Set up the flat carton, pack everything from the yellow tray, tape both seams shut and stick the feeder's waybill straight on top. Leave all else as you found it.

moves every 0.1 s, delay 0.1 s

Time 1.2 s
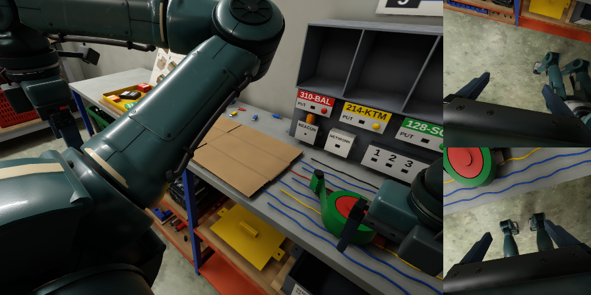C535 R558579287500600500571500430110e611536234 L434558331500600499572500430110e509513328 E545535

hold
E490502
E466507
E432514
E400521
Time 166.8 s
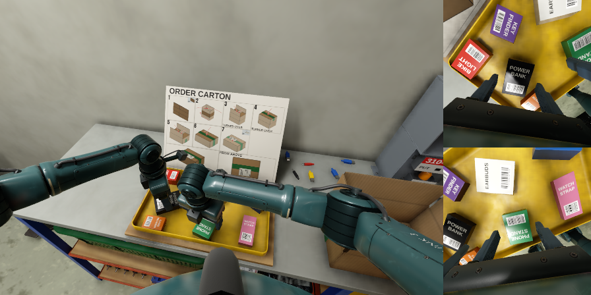C544 R489653328505599510590500456075e556588296 L457653348506600502536500407078e407575293 E500544

R500518499 L501518500
R500514499 L500514499
R500507500 L499507500
L500501501
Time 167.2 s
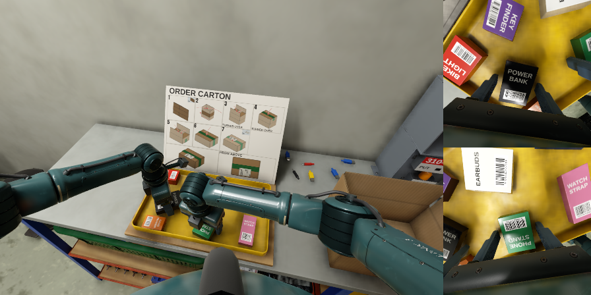C544 R489659328505599510590500456075e555590294 L457658348506600502536500407078e409577293 E500544

hold
hold
L500500500
R500499500500500500460 L500500500500500500460
R500500500500500500460 L500500500500500500460
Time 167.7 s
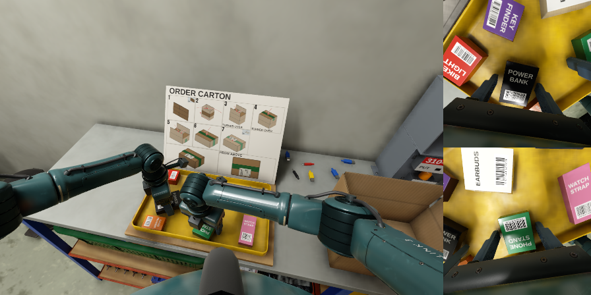C544 R489659328505599510590500456075e555590294 L457658348506600502536500407078e409577293 E500544

R500500500500500500460 L500500500500500500460
R500500500500500500460 L500500500500500500460
R500500500500500500460 L500500500500500500460
R500500500500500500490 L500500500500500500490
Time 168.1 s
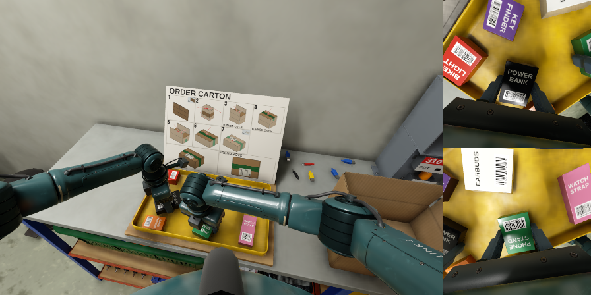C544 R489659328505599510590500456053e555590294 L457658348506600502536500407058e409577293 E500544

R500500500500500500490 L500500500500500500490
R500500500500500500490 L500500500500500500490
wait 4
R500483500 L500485500
R501466500500499500500 L500469500500499500500
R503454501499495501500e513483513 L501461501500495500500
R506450501497490501500 L502463499499490500500
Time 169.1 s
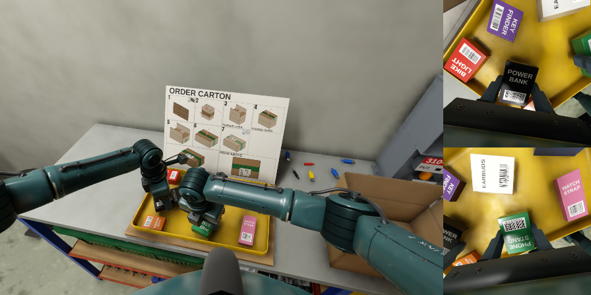C544 R490649328505599510590500457053e558586297 L457650348506600503537500407058e406574293 E500544

R510444502495483500500 L503464500499482501500
R514441502494478500500 L504465500498475501500
R517441502494476501500 L505465500498472501500
R522446503494477501500 L505465500498472502500
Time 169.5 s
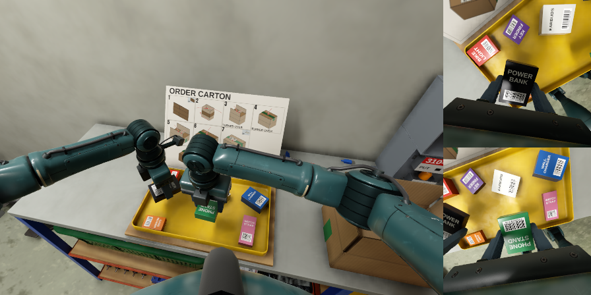C544 R494626329501600505598499482053e566576303 L458635348504600502562499422058e404569294 E500544

R533460506496482500500e529477507 L505466500498473502500e501487507
R545474509498488500500e539482500 L505466499498473501500e502486507
R555485511498492500500 L507466499498472501500
R560492511499493500500 L512468499498472502500
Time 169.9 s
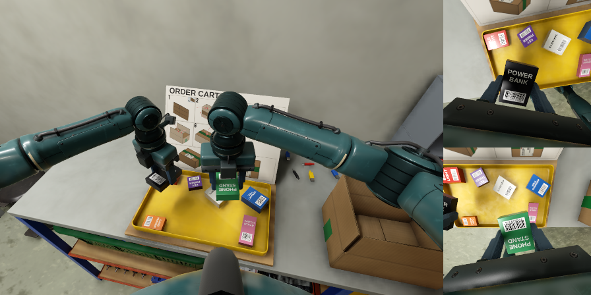C544 R507611331500600501600500504053e577570305 L460622348502600501585499448058e404565296 E500544

R563495512500494500500 L524475499499475501500
R563496513500494500500 L536481499500478500500
R563495513499494500500 L548487498500480500500
R562495512499495499500 L556490498500481500500
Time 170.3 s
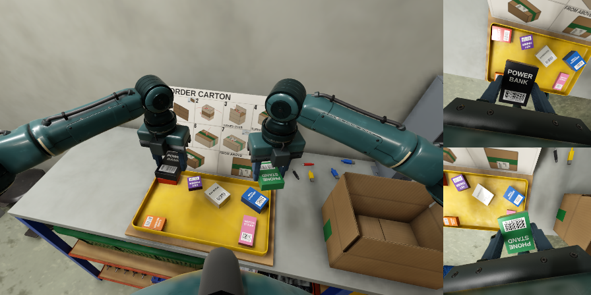C544 R536608337499600500599501515053e601566295 L472611347500600500599500486058e415563303 E500544

R562495512500495499500 L559492497500482500500e548498517
R562495513500494500500 L560492497500481500500e550496514
R563495513500494500500 L559492497500481500500e551496510
R558495512500495500500 L555493497500483500500e550496506
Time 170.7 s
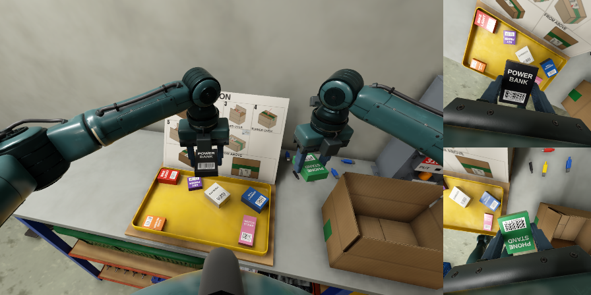C544 R559606342500600500598500522053e611562288 L494608346500600500599500511058e431562308 E500544

R537497507 L535495498501490500500e531495503
L513498500501496499500
R500499500500499499500
R498499500
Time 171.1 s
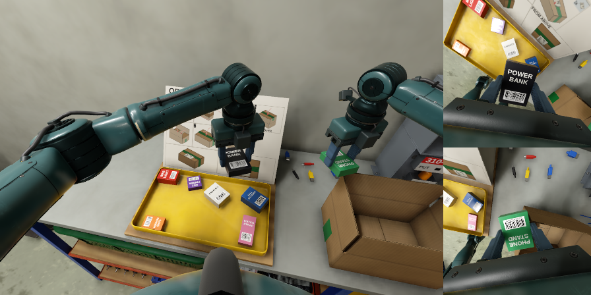C544 R575605345499600500597501526053e617559283 L509606346500600500596500527058e444560310 E500544

hold
L500499499
hold
B500498498
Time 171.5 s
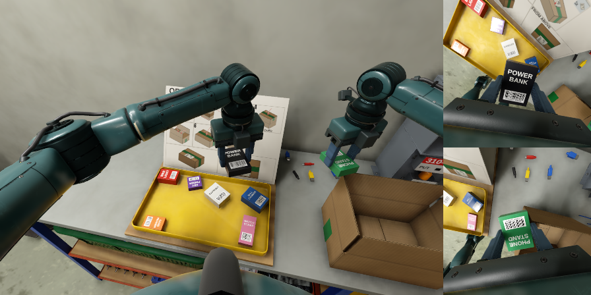C544 R575605345500600500596500527053e617559283 L509606346500600500596500527058e444561309 E500544

B500494490
B500488480
L502500500500500501500 B501482469
B501476459
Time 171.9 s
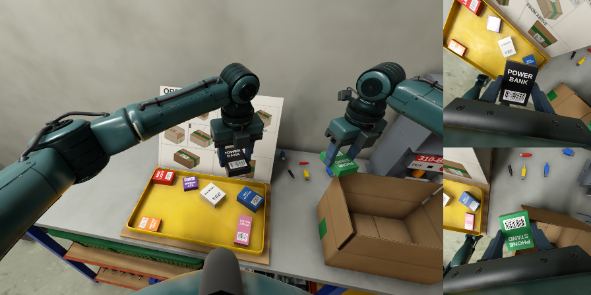C544 R576605345500600500596500527053e617559283 L509606346501600500596499527058e444561309 E500544

B500471451
B500467446
B500465442
L500499500 B500464440
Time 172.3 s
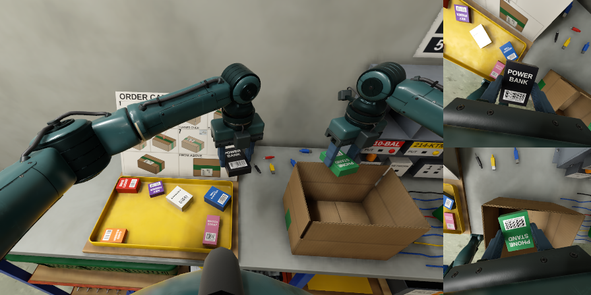C544 R575605345500600500596500527053e620559281 L509606346500600500596500527058e449561311 E500544

B500465440
B500466442
B500469447
B500472453
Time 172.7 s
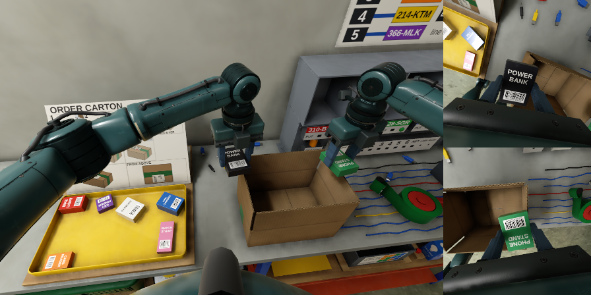C544 R575605345500600500596500527053e619559281 L509606346500600500596500527058e448561311 E500544

B500477461
B501482470
B501489481
L499499500500500499500 B500495491
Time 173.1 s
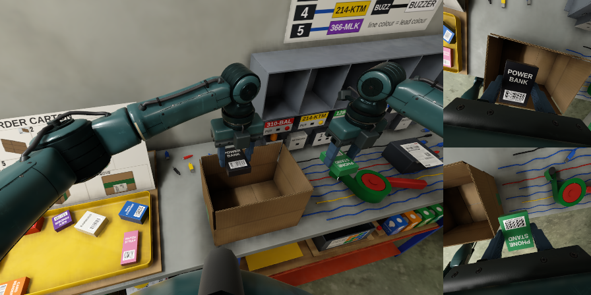C544 R575605345500600500596500527053e616559283 L509606346499600500596500527058e444561310 E500544

hold
hold
hold
hold
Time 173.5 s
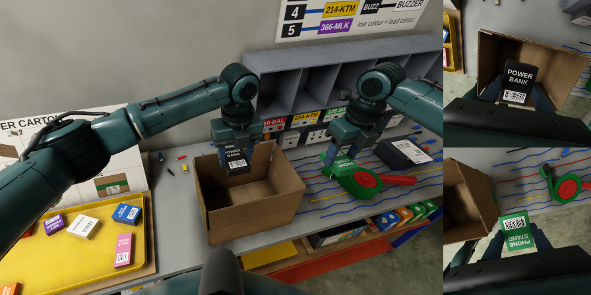C544 R575605345500600500596500527053e617559283 L509606346500600500596500527058e444561310 E500544

hold
hold
L501521502
L502543505
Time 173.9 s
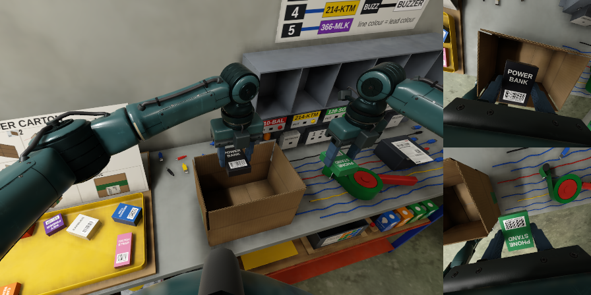C544 R575605345500600500596500527053e617559283 L509606346500600500596499527058e445562309 E500544

L500552509500499500500
L498547513
L498544509
L499542504
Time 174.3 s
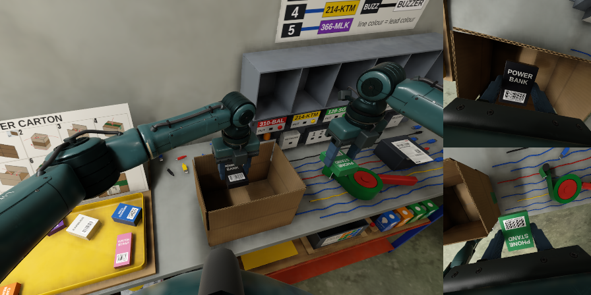C544 R575605345500600500596500527053e617559283 L509625349500600500596500528058e447568307 E500544

L497540501502500500500
L494536501503500501500e501512494
L490532501503500501500e496510495
L488529501504500501500e494510495
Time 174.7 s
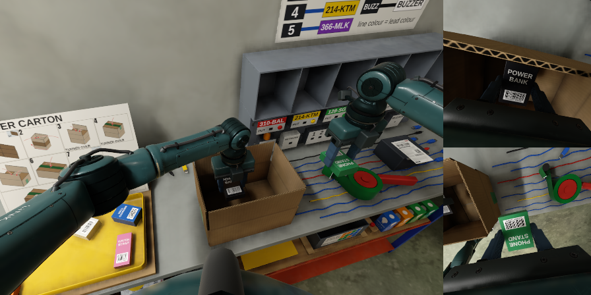C544 R575605345500600500596500527053e617559283 L507642350499600502596500528058e450575304 E500544

L489527501
L493525500502500500500
L497522500
L500519500501500500500
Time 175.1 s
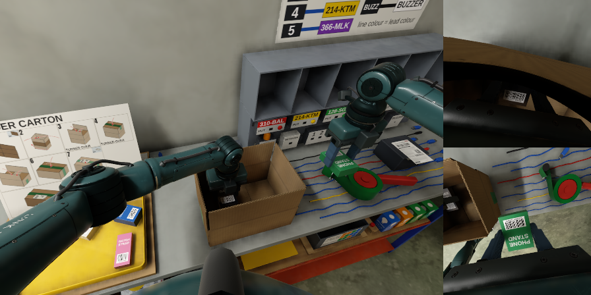C544 R575605345500600500596500527053e617559283 L503654351498600506596500528058e449579301 E500544

L501511500
hold
hold
hold
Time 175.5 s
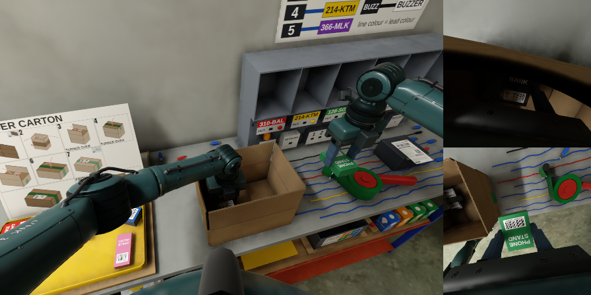C544 R575605345500600500596500527053e617559283 L503660351498600506596500528058e451582300 E500544

L500501500
L500503500
L500505500
L500505500
L500506500
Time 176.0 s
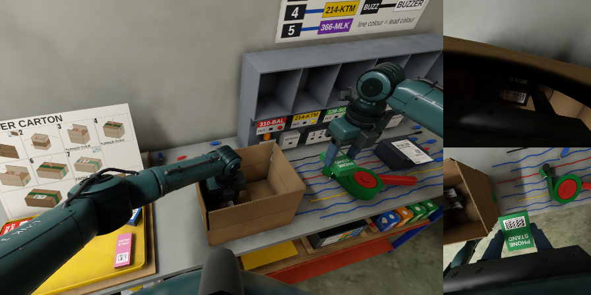C544 R575605345500600500596500527053e617559283 L503661351498600506596500528058e452582299 E500544

L500506500
L500499500
hold
hold
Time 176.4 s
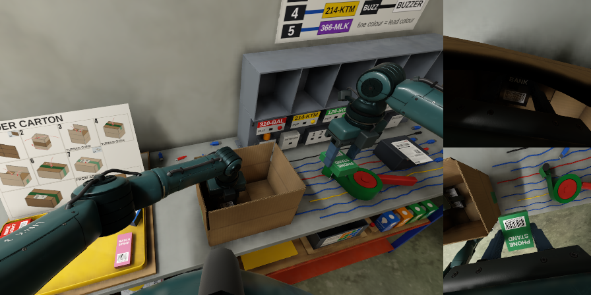C544 R575605345500600500596500527053e617559283 L503661351498600507596500528058e452582299 E500544

hold
hold
hold
L500500500500500500512
hold
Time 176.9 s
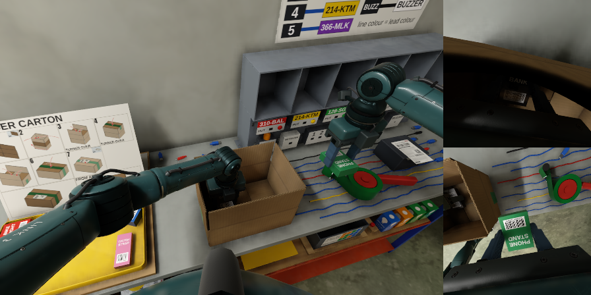C544 R575605345500600500596500527053e617559283 L503662351498600506596500528058e452582299 E500544

hold
hold
L500498500
L500494499
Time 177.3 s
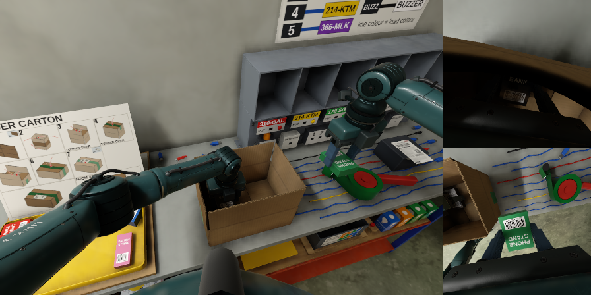C544 R575605345500600500596500527053e617559283 L503661351498600507596500528070e452582299 E500544

L501485499
L505470500498501500500
L510456500496501500500
L514447499495500499500
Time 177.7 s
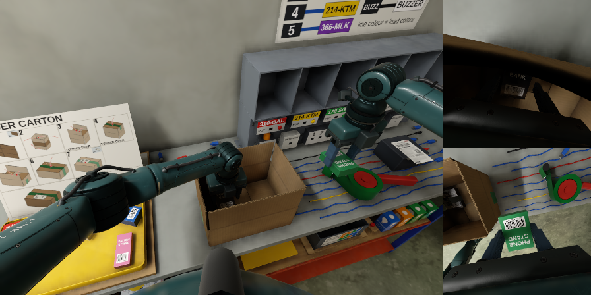C544 R575605345500600500596500527053e617559283 L505652351499600505596500527070e450578302 E500544

L513442499496500499500e499476512
L507439499e494473513
R488500500 L501438500499500500500
R464500501 L499438500
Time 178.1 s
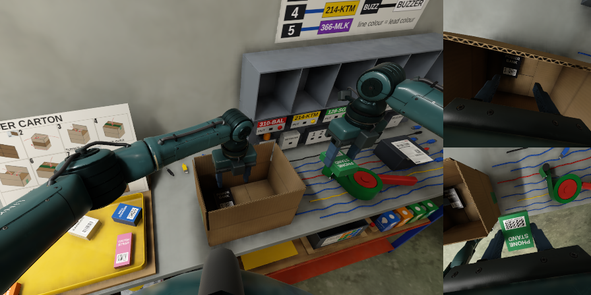C544 R575605345500600500596500527053e616559284 L509627350500600501596500527070e447568307 E500544

R444501502 L490447499
R437501503 L471465497
R437501503 L453482496499501500500
R437501502 L442492496499502500500e446499493
